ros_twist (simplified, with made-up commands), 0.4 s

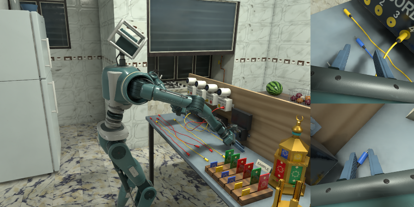R 638 -431 15, 58 -53 -61, -68 -73 -1, 25. L 576 169 56, 63 48 -61, 61 -79 0, 51. Base. Camera -339 -1305 663, 39 87 -29, 91 -41 0

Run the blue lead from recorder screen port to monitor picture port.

right_twist: {linear: {x: -0.009, y: 0.001, z: 0.002}, angular: {x: 0.00, y: 0.01, z: -0.01}}
right_gripper: {position: 0.000}
left_twist: {linear: {x: 0.000, y: 0.000, z: 0.000}, angular: {x: 0.00, y: 0.00, z: 0.00}}
left_gripper: {position: 0.051}
cmd_vel: {linear: {x: 0.000, y: 0.000}, angular: {z: 0.000}}
